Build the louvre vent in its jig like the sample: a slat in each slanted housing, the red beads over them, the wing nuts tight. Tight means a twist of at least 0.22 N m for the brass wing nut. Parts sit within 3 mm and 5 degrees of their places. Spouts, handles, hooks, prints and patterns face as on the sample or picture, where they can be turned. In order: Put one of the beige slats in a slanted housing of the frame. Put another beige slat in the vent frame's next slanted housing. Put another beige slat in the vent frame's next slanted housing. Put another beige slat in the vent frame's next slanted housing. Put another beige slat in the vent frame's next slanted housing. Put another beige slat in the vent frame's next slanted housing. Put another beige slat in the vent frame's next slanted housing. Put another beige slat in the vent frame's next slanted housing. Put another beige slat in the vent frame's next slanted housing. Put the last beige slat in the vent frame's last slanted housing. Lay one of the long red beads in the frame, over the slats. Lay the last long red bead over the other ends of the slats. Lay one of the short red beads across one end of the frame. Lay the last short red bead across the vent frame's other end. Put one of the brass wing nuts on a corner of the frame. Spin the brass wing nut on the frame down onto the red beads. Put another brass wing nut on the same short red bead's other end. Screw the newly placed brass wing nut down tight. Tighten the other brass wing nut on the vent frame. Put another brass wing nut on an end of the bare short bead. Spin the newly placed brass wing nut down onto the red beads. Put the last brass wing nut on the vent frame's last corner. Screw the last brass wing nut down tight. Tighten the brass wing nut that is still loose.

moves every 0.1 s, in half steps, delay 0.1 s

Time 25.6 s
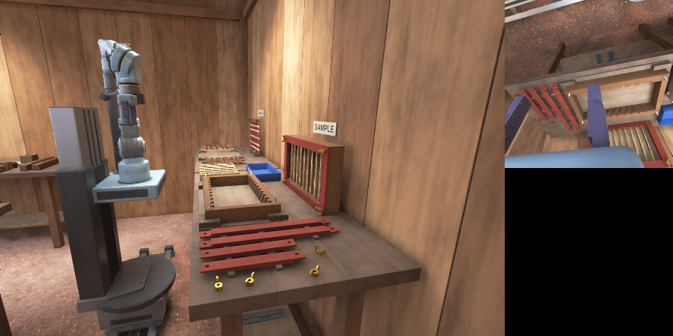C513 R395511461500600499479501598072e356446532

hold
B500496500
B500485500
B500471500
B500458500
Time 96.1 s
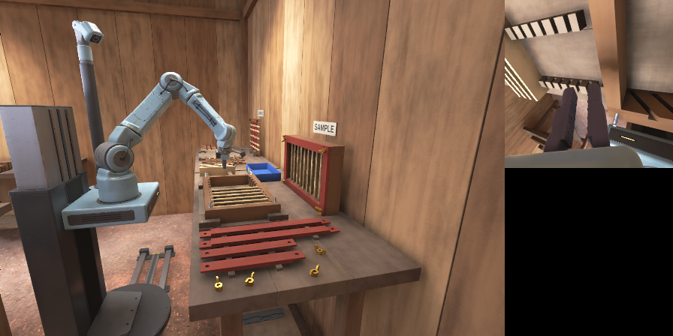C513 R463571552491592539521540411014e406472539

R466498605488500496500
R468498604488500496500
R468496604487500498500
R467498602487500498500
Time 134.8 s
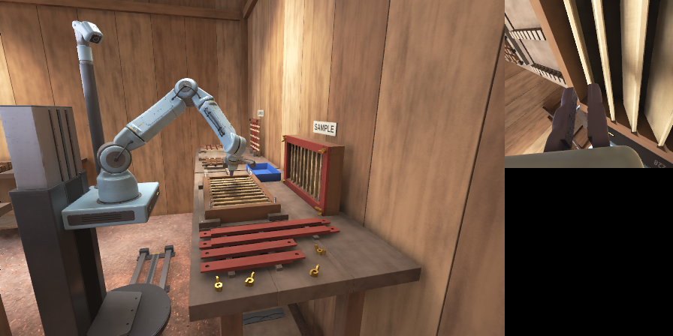C513 R475573524485577563518564425014e429480524

hold
hold
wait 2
B500497500
B500487500
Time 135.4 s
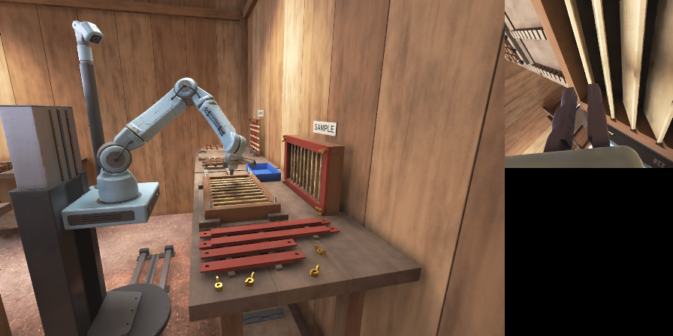C513 R475572523485577563518564425014e428480523

B500473500
B500460500
B500450500
B500444501
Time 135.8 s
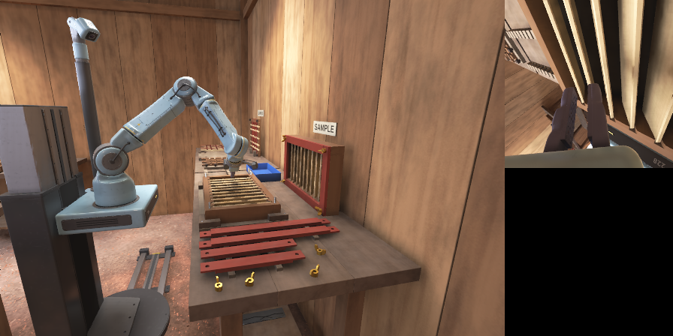C513 R477572511485577563518564425014e431480514

B501442501
B501445500
B500450500
B500460500
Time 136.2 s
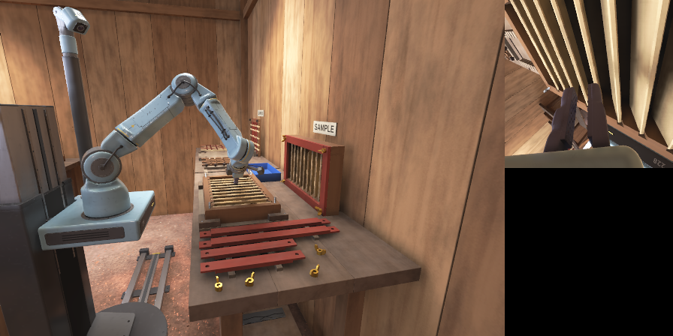C513 R483572487485577563518564426014e436480490

B500473500
B500488500
hold
hold
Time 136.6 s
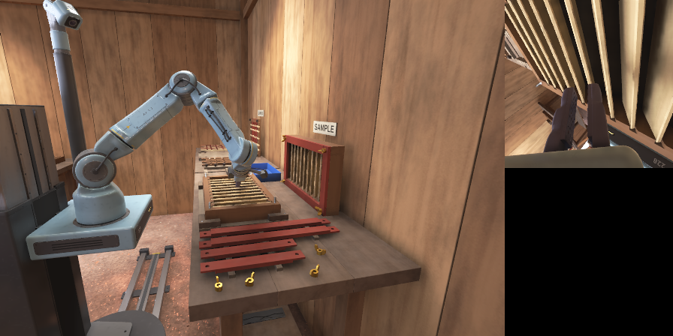C513 R485572477485576563518565426014e439480477

hold
hold
hold
R505498490496500499514
R512496475491500499527
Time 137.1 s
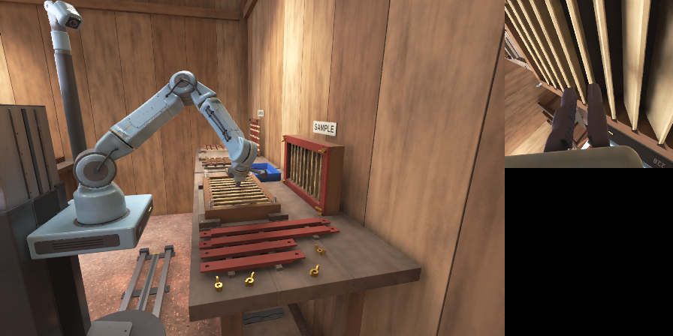C513 R485572478485577563518564426014e439480478

R526494453484500495500
R538496432475500494500
R546500419468500494500
R551504409466500493500
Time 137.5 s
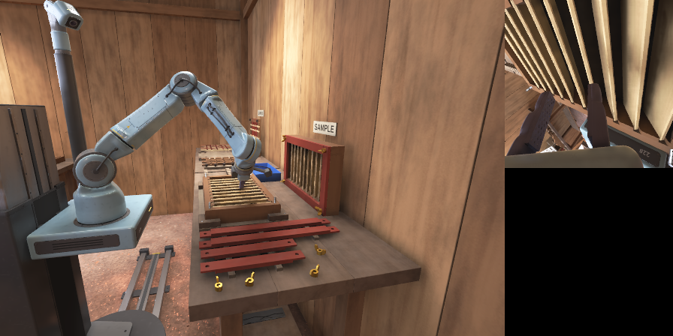C513 R490571468488584553520554418041e440481476

R552504404465500491500
R551502407465500491500
R548504412468500492500
R543506422470500493500
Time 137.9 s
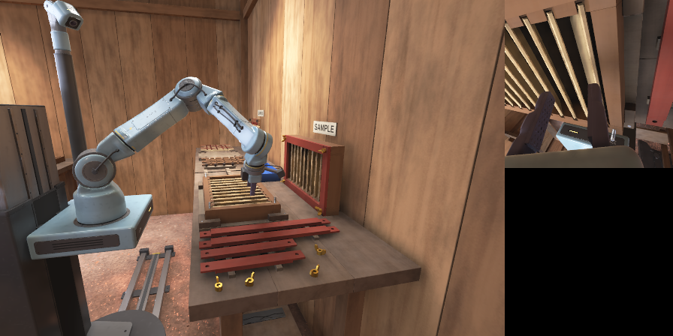C513 R501572448493595529522530407041e445486475

R530506445479500494500
R519504468486500496500
R509502484
hold
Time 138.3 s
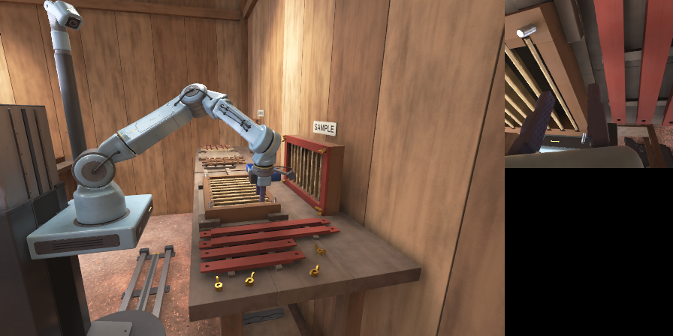C513 R508573435497599514523514404041e450491474

hold
hold
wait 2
R499500503
hold
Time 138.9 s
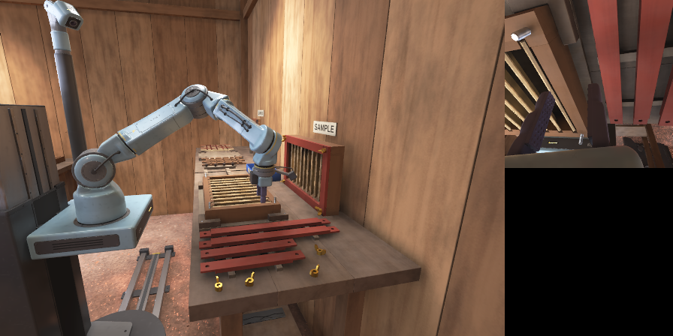C513 R509573435497599513523513404041e450492474

hold
hold
R504510492497500499500
R509522484493500498500
R518540473489500498500
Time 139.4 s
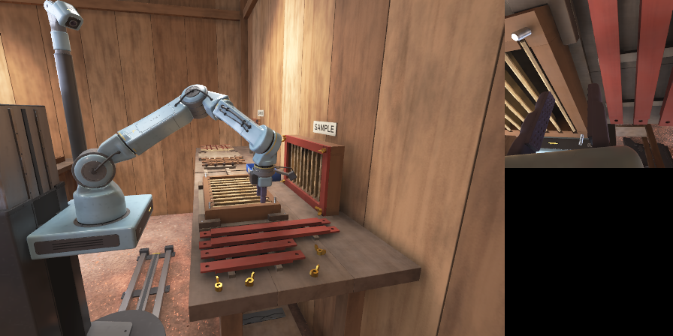C513 R509574434497599512523512403041e450492474

R523552463486500496500
R523558463486500496500e530556502
R517556471489500498500
R509550484
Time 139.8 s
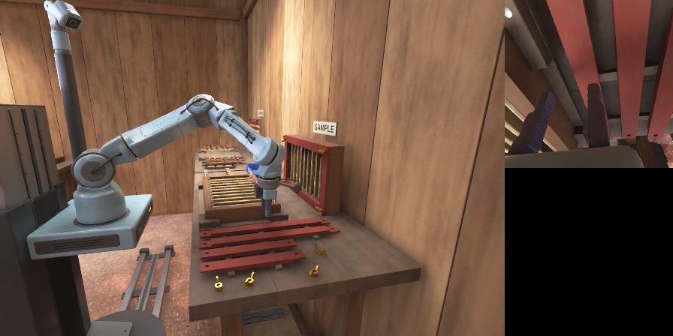C513 R513584427499600503523503403041e456502475

R502542495497500499500
R499530503
R498522507
R498512505
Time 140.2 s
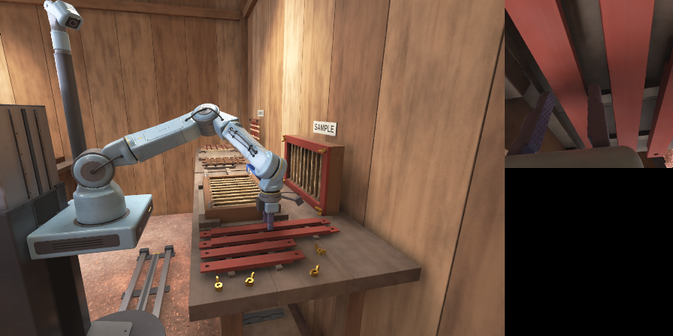C513 R514594426500600500523500403041e459509475

hold
hold
hold
R500498500500500500460
hold
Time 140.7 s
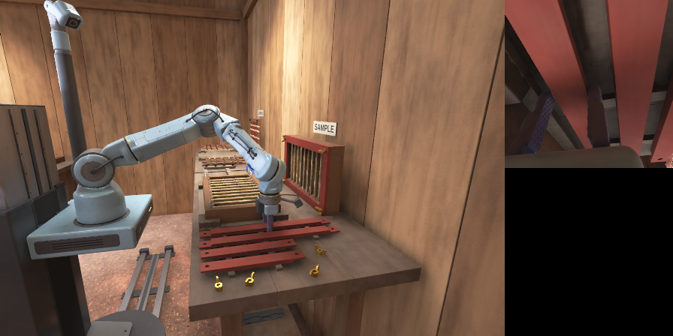C513 R514595426500600500523500403041e459509476

hold
hold
hold
hold
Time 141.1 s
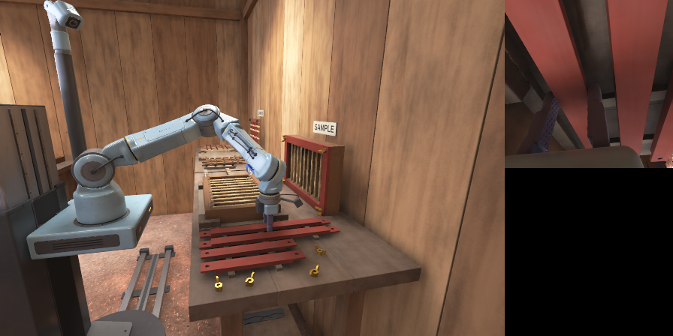C513 R514595426500600500523500403034e459509476

R500494500
R500480500
R493458498
R482434496
R473416495
